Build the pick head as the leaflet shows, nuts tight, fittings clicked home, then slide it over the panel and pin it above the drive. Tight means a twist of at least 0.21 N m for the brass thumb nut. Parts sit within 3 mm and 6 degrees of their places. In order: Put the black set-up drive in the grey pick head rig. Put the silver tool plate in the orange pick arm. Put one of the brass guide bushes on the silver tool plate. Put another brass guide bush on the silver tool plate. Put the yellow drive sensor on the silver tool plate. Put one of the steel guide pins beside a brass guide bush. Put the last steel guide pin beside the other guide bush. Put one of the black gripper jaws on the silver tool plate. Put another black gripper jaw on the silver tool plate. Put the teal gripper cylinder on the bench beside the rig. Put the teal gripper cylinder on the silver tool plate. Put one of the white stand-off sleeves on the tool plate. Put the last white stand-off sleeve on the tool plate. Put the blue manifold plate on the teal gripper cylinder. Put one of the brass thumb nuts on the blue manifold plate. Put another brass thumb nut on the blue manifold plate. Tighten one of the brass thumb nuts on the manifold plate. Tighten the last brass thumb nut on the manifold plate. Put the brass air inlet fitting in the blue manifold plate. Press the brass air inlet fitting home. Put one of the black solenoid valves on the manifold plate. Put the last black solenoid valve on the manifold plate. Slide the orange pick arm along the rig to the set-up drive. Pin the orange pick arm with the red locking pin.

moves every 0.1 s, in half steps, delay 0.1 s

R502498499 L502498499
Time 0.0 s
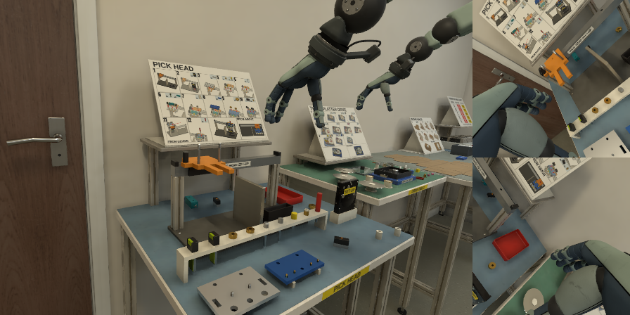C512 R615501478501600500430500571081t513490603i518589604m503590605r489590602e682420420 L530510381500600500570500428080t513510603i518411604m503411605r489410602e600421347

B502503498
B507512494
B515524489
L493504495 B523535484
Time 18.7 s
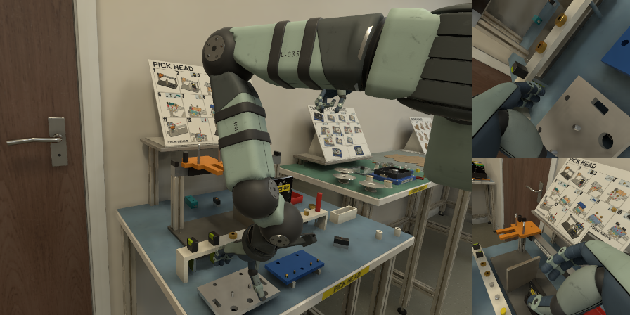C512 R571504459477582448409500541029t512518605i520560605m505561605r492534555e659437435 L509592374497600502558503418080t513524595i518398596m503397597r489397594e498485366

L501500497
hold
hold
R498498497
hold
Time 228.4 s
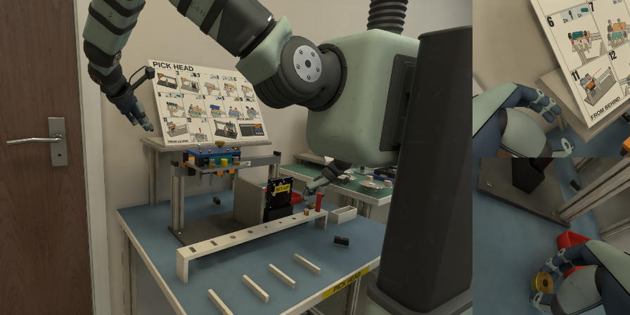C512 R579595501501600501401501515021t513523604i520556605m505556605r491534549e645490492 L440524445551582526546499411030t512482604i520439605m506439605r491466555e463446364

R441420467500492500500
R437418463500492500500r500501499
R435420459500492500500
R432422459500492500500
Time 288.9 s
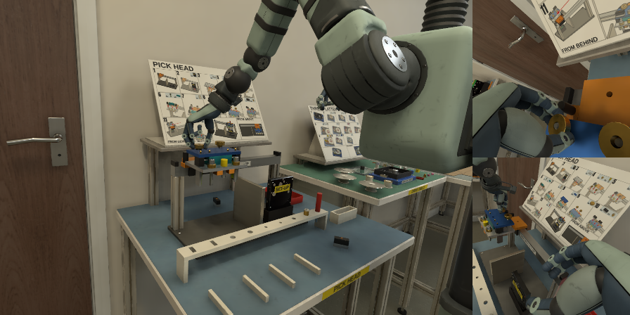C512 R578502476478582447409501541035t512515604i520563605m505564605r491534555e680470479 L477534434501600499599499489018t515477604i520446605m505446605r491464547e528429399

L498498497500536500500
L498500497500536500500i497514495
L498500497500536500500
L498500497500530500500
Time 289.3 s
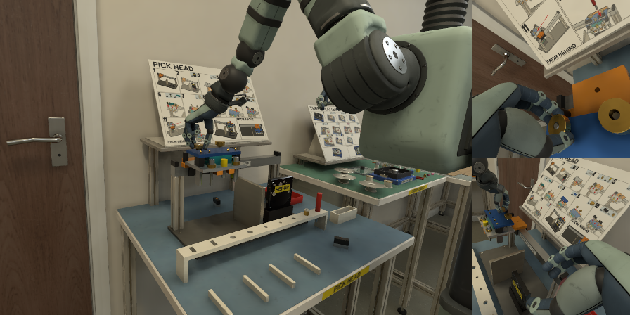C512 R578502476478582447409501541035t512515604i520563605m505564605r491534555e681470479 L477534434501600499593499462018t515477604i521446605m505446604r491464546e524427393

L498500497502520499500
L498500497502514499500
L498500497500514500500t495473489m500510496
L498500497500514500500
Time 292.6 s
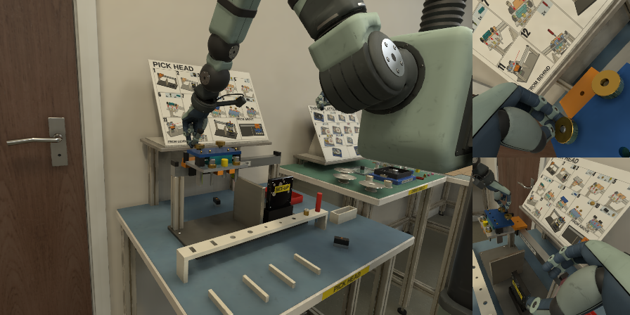C512 R578502476478582447409501541035t512515604i520563605m505564605r491534555e681470479 L475534436499600501561501421000t504456598i519452606m503452605r491464547e511428378

Lt505536506i501481500m500482501r500501505
Lt507539505i500488499m500490500r500501504
Lt511533502i500495500
Lt504508500r500501502
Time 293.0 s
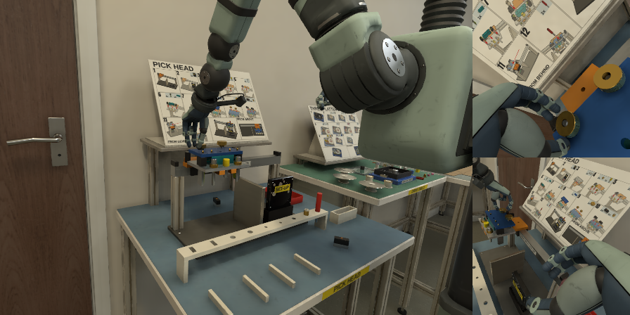C512 R578502476478582447409501541035t512515604i520563605m505564605r491534555e681470479 L476534435500600500561500421044t511491604i520434605m505433606r491466554e511428378

Lt500495501
Lt498490501
L501496497
L506482494499500498500t499496500
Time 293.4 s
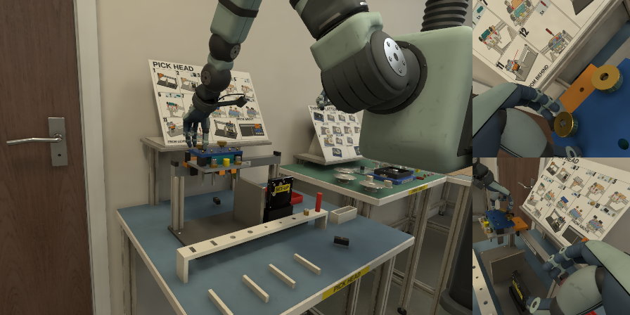C512 R578502476478582447409501541035t512515604i520563605m505564605r491534555e681470479 L476534435500600500561500421046t514492604i520433606m505433605r491467556e511428378

L508472493
L506472494
L502478496
hold
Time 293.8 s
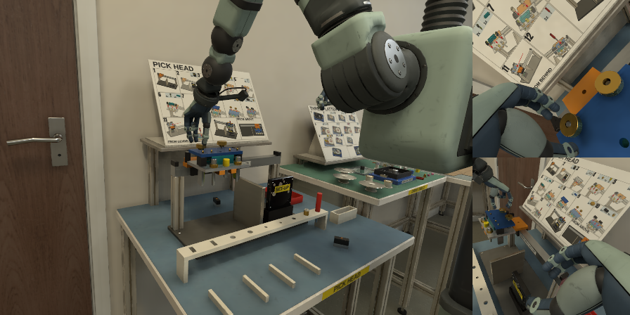C512 R578502476478582447409501541035t512515604i520563605m505564605r491534555e681470479 L477529434501600500561499421042t513488604i520433606m505433605r491467556e514425375

hold
hold
hold
L501498497
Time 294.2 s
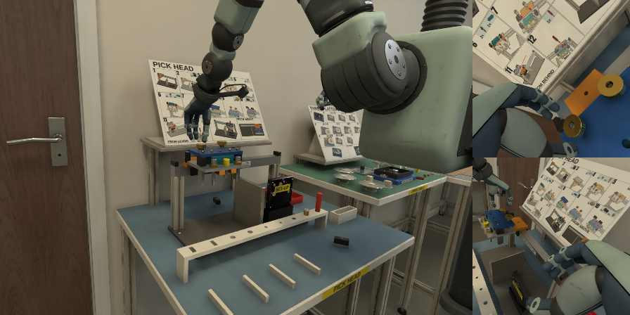C512 R578502476478582447409501541035t512515604i520563605m505564605r491534555e681470479 L477528434501600499561499421042t513488604i520433606m505433605r491467556e515425375

hold
hold
L502498499
hold
hold
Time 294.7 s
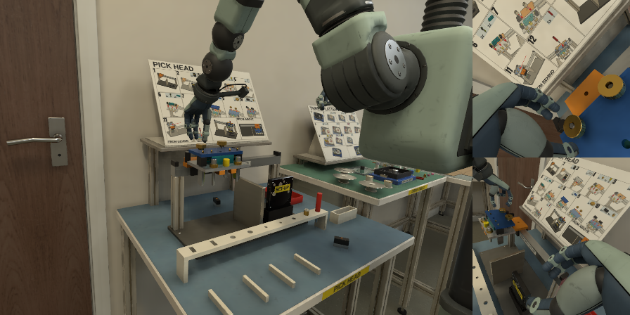C512 R578502476478582447409501541035t512515604i520563605m505564605r491534555e681470479 L477528435501600499561499421042t513488604i520433606m505433605r491467556e515425375

L501498497500490500500i500501500m501501500
L502498499500478500500t500499500
L505498501500462500500t500494499i499504499m500503499r500499499
L508500502500452500500t500499500i500501500m500501500r500499500
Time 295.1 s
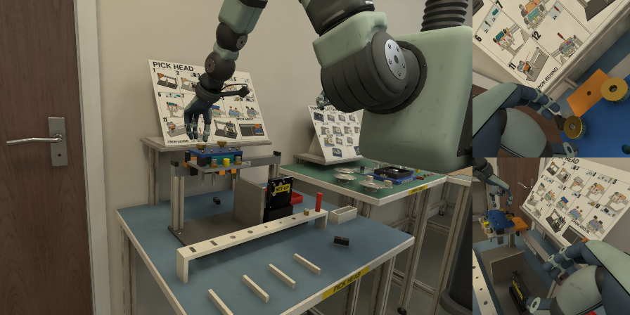C512 R578502476478582447409501541035t512515604i520563605m505564605r491534555e681470479 L477528435501600500569499428041t513488604i520434606m506434605r491467556e517425377

L507500500498454501500t500495500i500504500m500503500r500500499
L505500501499460503500t500501500i500499500m500500501r500500501
L503498501501470502500t500501500
L501500497500480500500m500499500
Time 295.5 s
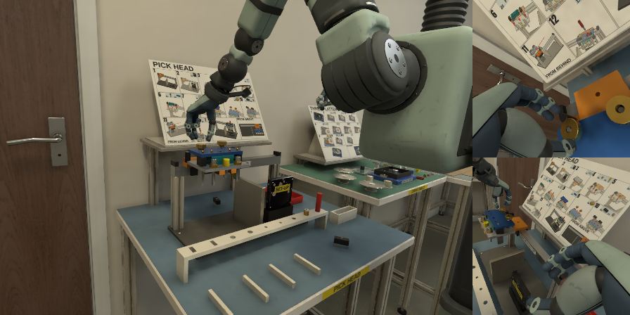C512 R578502476478582447409501541035t512515604i520563605m505564605r491534555e681470479 L479528436500600499589499454036t513485604i520436605m505436606r491466556e527424388

L500500496
hold
hold
hold
L501512497
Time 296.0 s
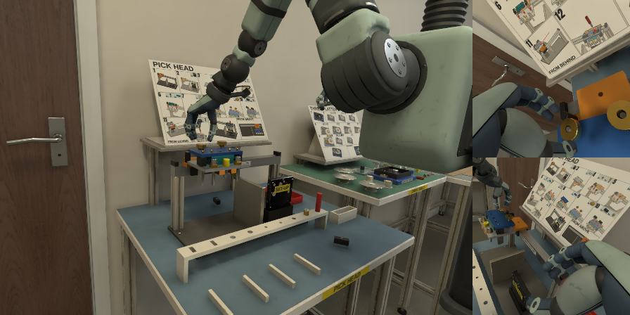C512 R578502476478582447409501541035t512515604i520563605m505564605r491534555e681470479 L479528435500600499591499458038t513486604i520435605m505435605r491466556e527424389

L498526497
L498530497
L498522497
L501510497
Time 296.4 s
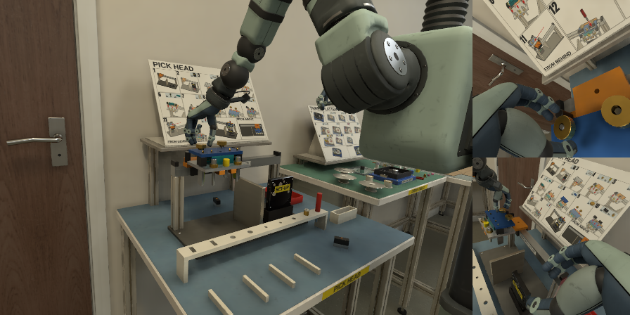C512 R578502476478582447409501541035t512515604i520563605m505564605r491534555e681470479 L479533435500600499590499457038t513486604i520435605m505435605r491466556e525426392

hold
hold
hold
L499500498t500498500i500501500m500502500
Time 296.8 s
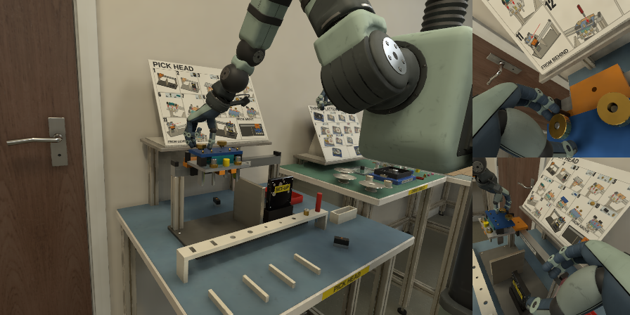C512 R578502476478582447409501541035t512515604i520563605m505564605r491534555e681470479 L479534435500600499590499457038t513486604i520435605m505435605r491466556e525427393

Lt500495500i500505500m500506500
L498500497t500492500i500508500m500509500
L498500497t500489500i500511500m500510500
Lt500489500i500511500m500511500
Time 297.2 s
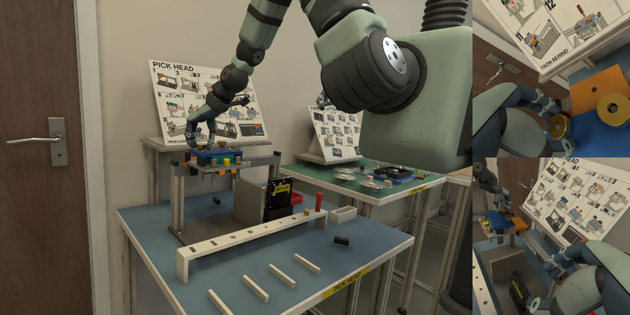C512 R578502476478582447409501541035t512515604i520563605m505564605r491534555e681470479 L479534435500600499590499457029t513482604i520439605m505440605r491466556e525427393

Lt500500501i500503500m500503500
Lt501491497i499503498m500504497r500500499
Lt502480493i498508497m499509495r500500497
Lt503472488i498512495m499513493
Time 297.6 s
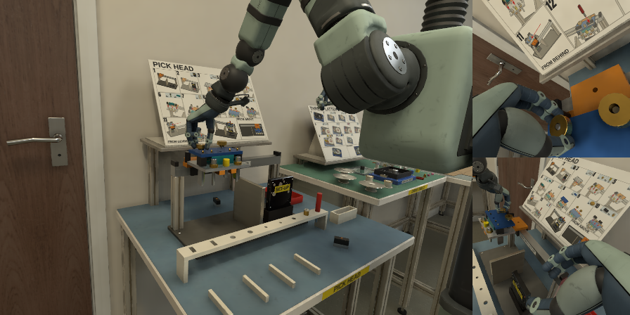C512 R578502476478582447409501541035t512515604i520563605m505564605r491534555e681470479 L478534435500600499590499457022t513479605i520444606m505445606r491466556e525427393

Lt503474489
Lt503473490i498514496m500515494r500500498
Lr500500498
Lr500500498
Lt502473489m499514494r500500498
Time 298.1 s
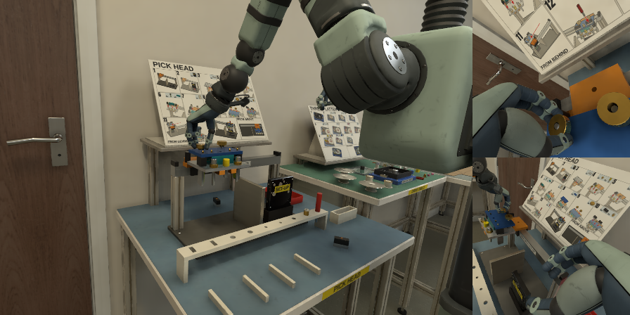C512 R578502476478582447409501541035t512515604i520563605m505564605r491534555e681470479 L479534435500600499590499457019t513477604i520445605m506445605r491466551e524427393

hold
L501500497500506500500r500499498
L500498496500514500500
L500498496500520500500
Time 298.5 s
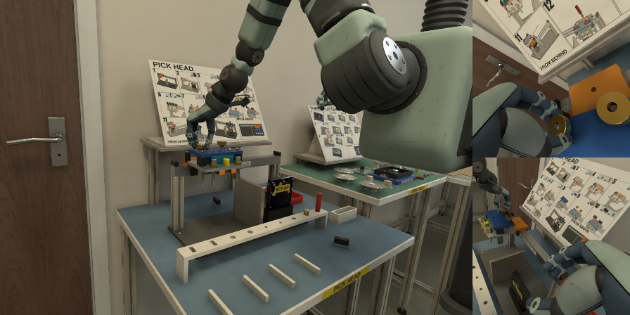C512 R578502476478582447409501541035t512515604i520563605m505564605r491534555e681470479 L479534435500600499588499453019t513477604i520445605m505445605r491465549e524427392

L498500497500524500500r500499498
L498500497501524497500
L501500497501524497500
L501500497500516500500
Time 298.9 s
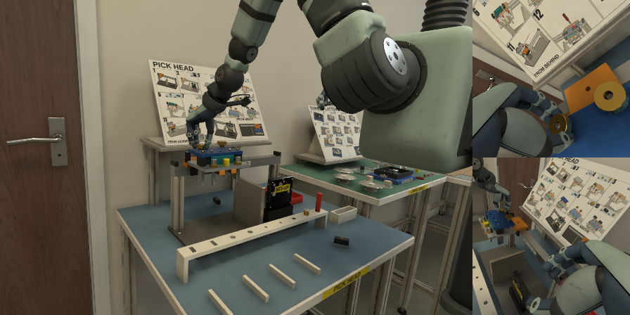C512 R578502476478582447409501541035t512515604i520563605m505564605r491534555e681470479 L479534435501600499581499441018t516477604i519445605m505446605r491464547e520427388

Lt497473489
hold
hold
hold
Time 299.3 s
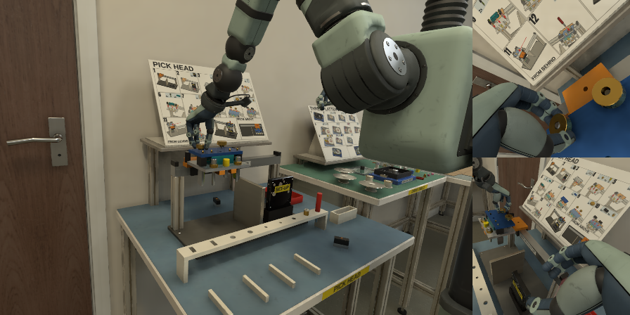C512 R578502476478582447409501541035t512515604i520563605m505564605r491534555e681470479 L479534435500600499578499437018t517477604i519445605m505447605r491464547e519427387

Lt495473489m500512495
hold
hold
Lt494474489
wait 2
L501502497500512500500
L501502497500522500500
L501500497502518499500t493474489
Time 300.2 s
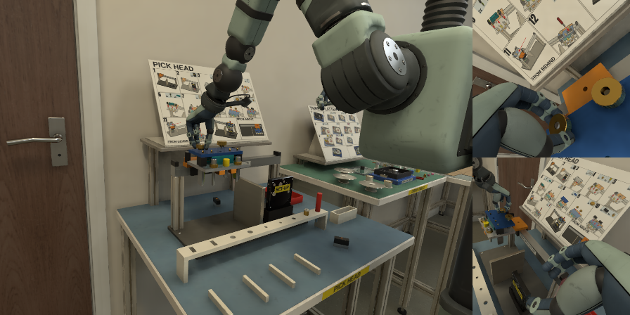C512 R578502476478582447409501541035t512515604i520563605m505564605r491534555e681470479 L479534435500600499575499434018t516477604i519445605m505446605r491464547e517427385

hold
hold
Lt491474489i499513495
L501500497500500500500t490476490i500512496m499511495
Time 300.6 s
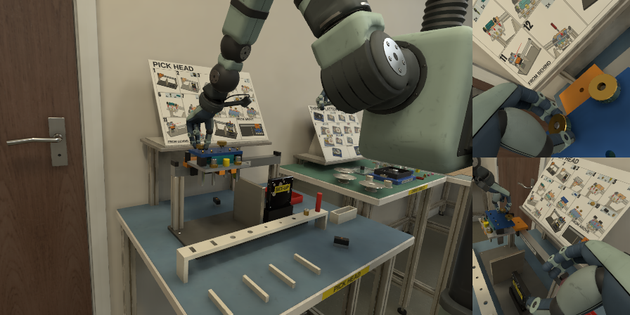C512 R578502476478582447409501541035t512515604i520563605m505564605r491534555e681470479 L479534435500600499572499430018t517477604i519445605m505446605r491464547e516427384

L501500497500490500500t489479492i500511497m500510496
L499500498500480500500t490481493i500509497m500509496
L498500497500472500500t491483494i499508498m500508497
L498500497500470500500t492484495i499506498m500508497
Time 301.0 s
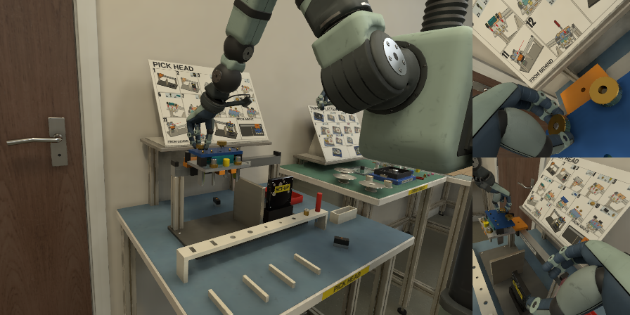C512 R578502476478582447409501541035t512515604i520563605m505564605r491534555e681470479 L479534436501600499578499438019t514477604i521446605m505446605r491464547e520427388

L498500497500472500500t493485495
L498500497500476500500
L499500494500486500500t496486496i499504499m500508497
L499500494500494500500
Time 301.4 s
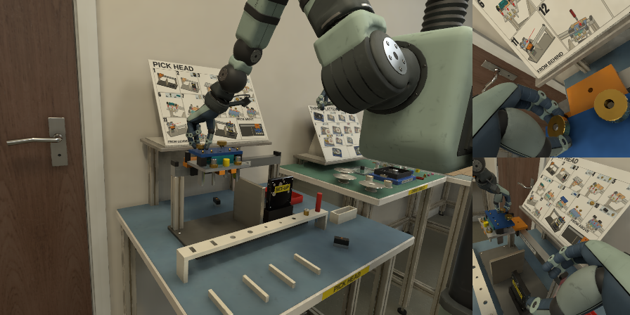C512 R578502476478582447409501541035t512515604i520563605m505564605r491534555e681470479 L479534436501600499589499454019t510478604i521447605m505445606r491464547e524427392

Lt498486496
Lt499486496
Lt499489497i499503499m500506498
Lt499496499i500501499m500502499
Lt500501500i500499500m500499500
hold
Lt499501500i500499500
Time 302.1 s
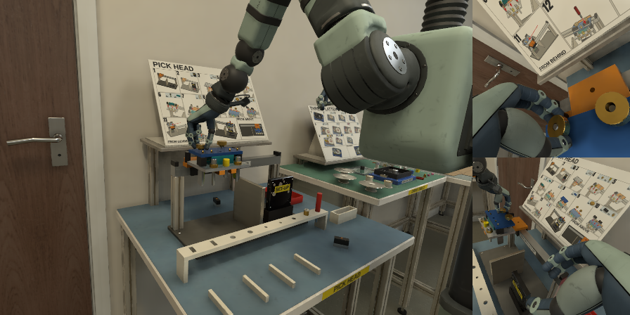C512 R578502476478582447409501541035t512515604i520563605m505564605r491534555e681470479 L479534436501600499589499455022t511479604i521445605m506443606r491464547e524427393

Lt499501500i500499500m500499500
Lt499503500i500497500m500497500
Lt500507500i499492500m500492500r500501502
Lt501507500i499491500m500490500r500501504
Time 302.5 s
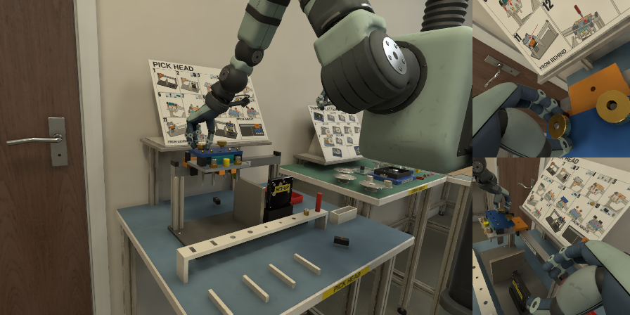C512 R578502476478582447409501541035t512515604i520563605m505564605r491534555e681470479 L479534435501600499589499455026t510481604i522443605m506442605r491464547e524427393

Lt502504500i499494500m499491499r500501504
Lt502501500m500497499r500501505
Lm500501500r500501504
L499496498r500501504
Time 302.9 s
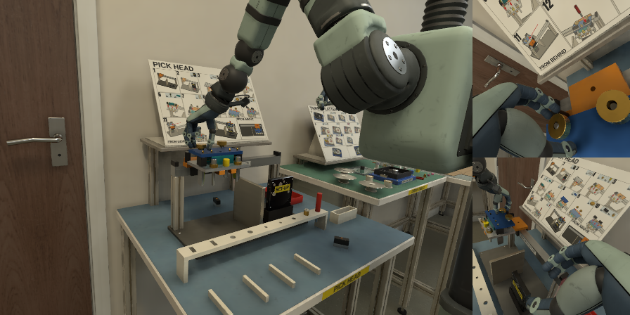C512 R578502476478582447409501541035t512515604i520563605m505564605r491534555e681470479 L479534435501600499589499455039t512486604i520435605m505433605r491466553e524427393

L501480497
L501464497500498500500m500501500
L503464498500484500500
L504474502500466500500
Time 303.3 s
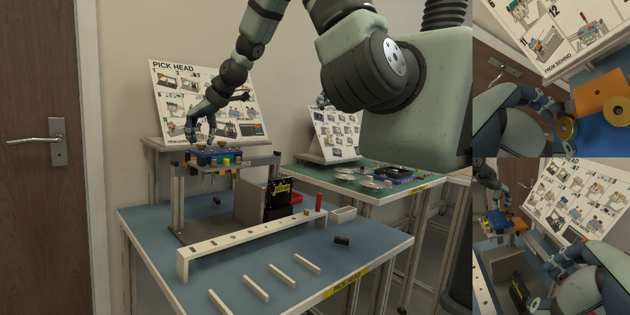C512 R578502476478582447409501541035t512515604i520563605m505564605r491534555e681470479 L479530435501600499590499456038t512486604i520435605m505435605r491467556e526425390

L505484509500452500500
L505490513500444500500
L505494513500440500500
L505498513500440500500
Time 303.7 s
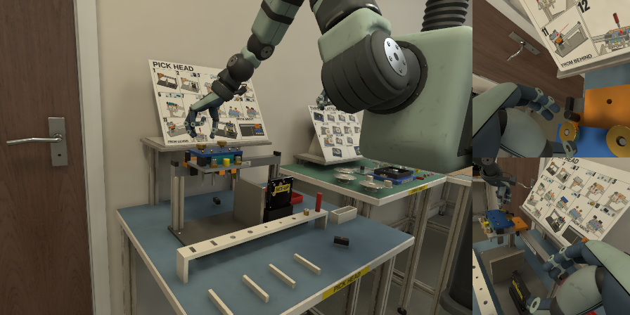C512 R578502476478582447409501541035t512515604i520563605m505564605r491534555e680470479 L480527438501600499600499496038t512486604i520435605m505435605r491467556e534427398

L506500510501440502500
L511500510501440502500
L518500511500440500500
L524500514499440498500e489534537
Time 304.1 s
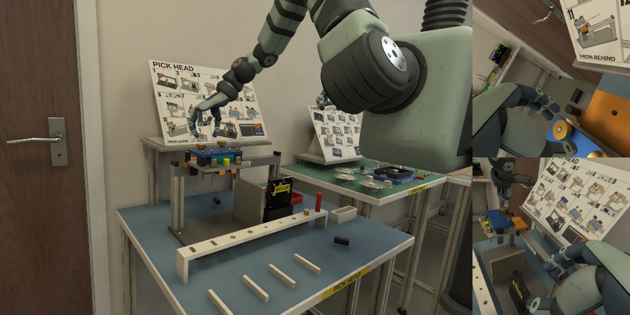C512 R578502476478582447409501541035t512515604i520563605m505564605r491534555e681470479 L482527441501600499592500538038t512486604i520435605m505435605r491467556e537432407

L533500513499442498500e488534535
L540498514500444500500
L539498512500450500500
L535500508500458500500
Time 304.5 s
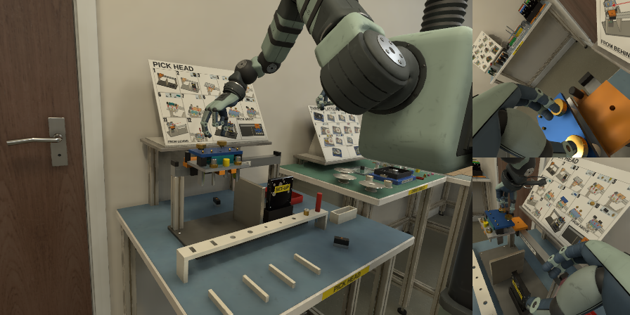C512 R578502476478582447409501541035t512515604i520563605m505564605r491534555e681470479 L489527444501600499570500571038t512486604i520435605m505435605r491467556e537439414

L523504503500470500500
L512504500500482500500
L502504496499490498500
hold
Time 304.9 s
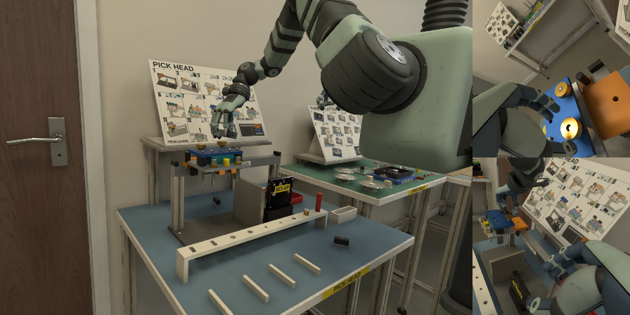C512 R578502476478582447409501541035t512515604i520563605m505564605r491534555e681470479 L493527445501600499558500581038t512486604i520435605m505435605r491467556e537441416

hold
hold
L501498497
hold
hold
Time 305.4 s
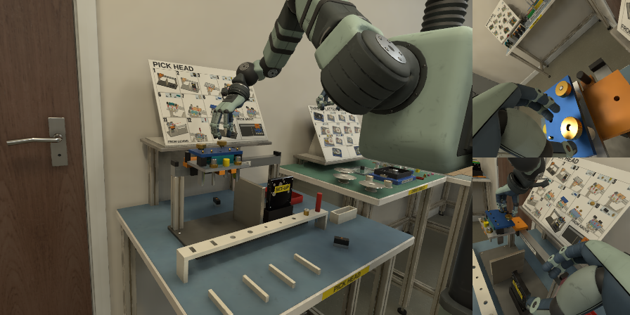C512 R578502476478582447409501541035t512515604i520563605m505564605r491534555e681470479 L493527445501600499558500582038t512486604i520435605m505435605r491467556e537442417

L498498497
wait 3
L498514497
L498526497
L498530497
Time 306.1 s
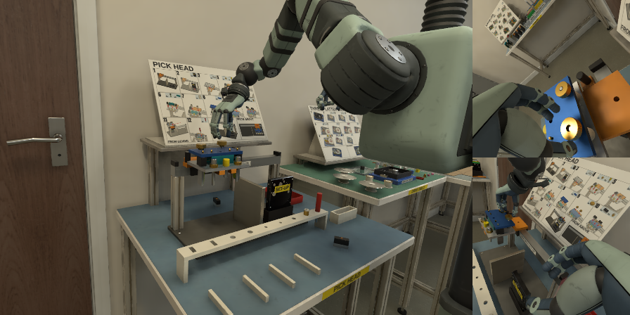C512 R578502476478582447409501541035t512515604i520563605m505564605r491534555e681470479 L492529445501600499558500582038t512486604i520435605m505435605r491467556e536443418

L498522497501500502500
L500512496
hold
hold
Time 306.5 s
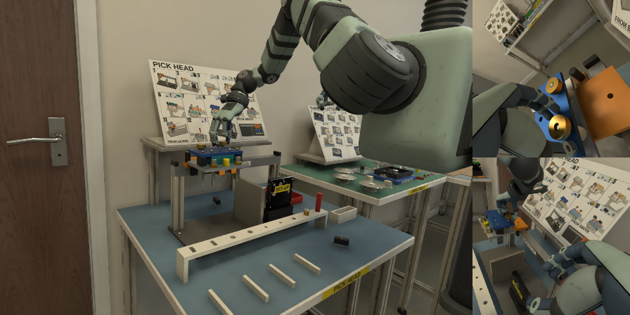C512 R578502476478582447409501541035t512515604i520563605m505564605r491534555e681470479 L492533445501600499558501582038t512486604i520435605m505435605r491467556e535444418

hold
Lt500498500i500501500m500502500
Lt500495500i500505500m500505500
Lt500492500i500508500m500508500
Lt500496500i500505500m500505500
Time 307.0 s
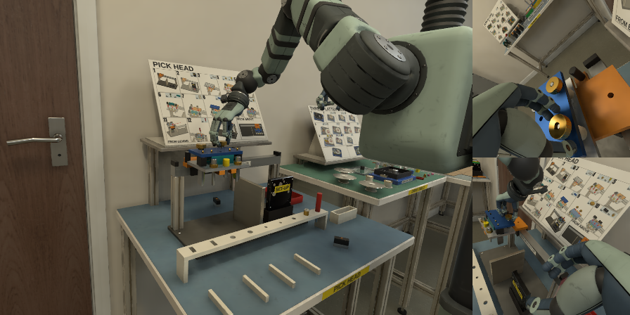C512 R578502476478582447409501541035t512515604i520563605m505564605r491534555e681470479 L492533445501600499558501582035t512485604i520437605m505437605r491467556e535444418

Lt500496500i500504500m500505500
Lt500496500i500504500m500504500
hold
Lt501497499i499501499m500501499
Lt501491498i499503499m500504498r500499498
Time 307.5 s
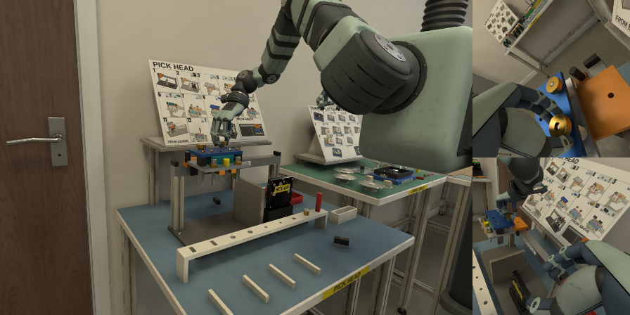C512 R578502476478582447409501541035t512515604i520563605m505564605r491534555e681470479 L492533445501600499558501582022t512479605i520443605m505444605r491467556e535444418

Lt502485495i498506498m500507497r500500497
L498500497500504500500t501484495i499508498
L498500497500520500500t501484495i499509498m499508497r500500498
L498498497500542500500r500500498
L498498497502572499500i499508498r500500498e498464469
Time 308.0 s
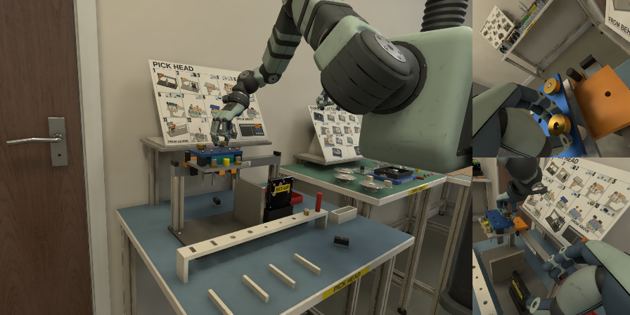C512 R578502476478582447409501541035t512515604i520563605m505564605r491534555e681470479 L492533445501600499569501572020t513477604i520444605m505445605r491466552e536442417

L497500495502596499500r500500498
L498498497502606499500
L498498497500610500500r500499498
L498500497500610500500e472462440
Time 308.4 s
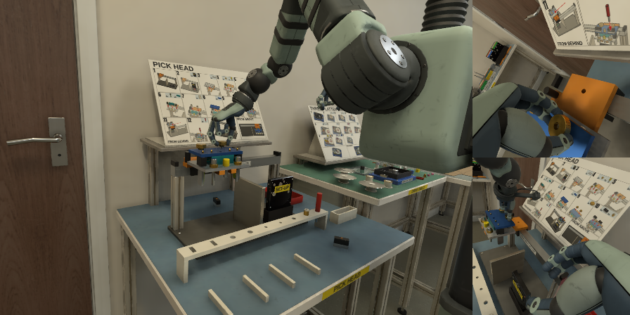C512 R578502476478582447409501541035t512515604i520563605m505564605r491534555e681470479 L492533445501600499598499518019t513477604i520445605m504445605r491466550e535434409

L498500497502610499500
L498500497502608499500r500499498
L497500495502604499500
L497500495502602499500
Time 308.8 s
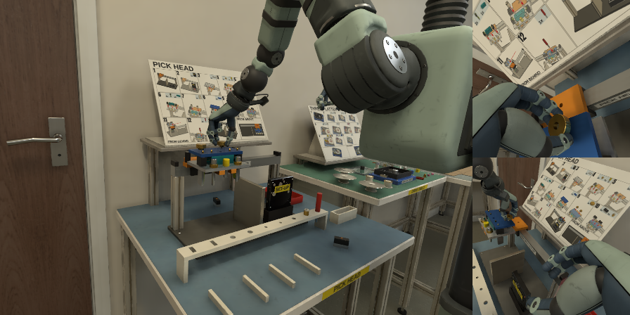C512 R578502476478582447409501541035t512515604i520563605m505564605r491534555e680470480 L493533445501600499577498436019t513477604i520445605m504445605r491465548e522427390

L498502497500602500500t499485496m501507498r500499499
L497502495500604500500
L497502495499606498500
L497502495501608497500
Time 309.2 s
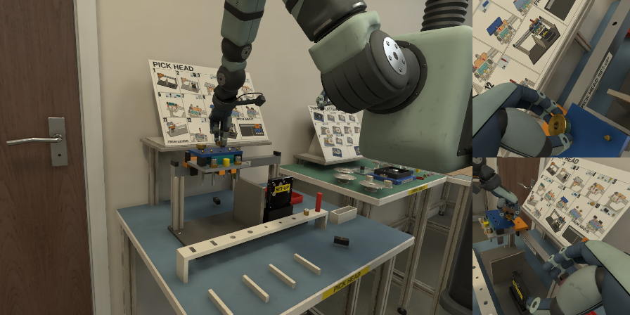C512 R578502476478582447409501541035t512515604i520563605m505564605r491534555e681470479 L493533445500600499514499401020t513477604i520444605m505444605r491464547e504432374

L497502495501610497500
L497502495499612498500
L497502495499612498500
L497502495499610498500
